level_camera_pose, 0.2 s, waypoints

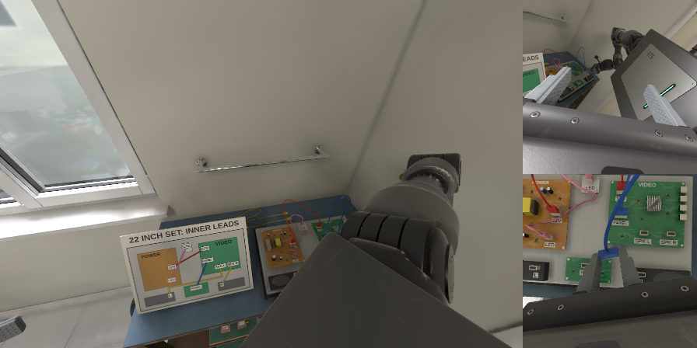R 306 645 351, -17 82 55, 91 -9 41, 27. L -275 252 3, 86 7 51, 49 -38 -78, 110. Base. Head -46 38. Camera 787, 0 61 79, 100 0 0
R577661338483582555591491541027 L431563251586507551549462422110 B500500500 E500500

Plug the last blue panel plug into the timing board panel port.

R575662336482579559593493537000
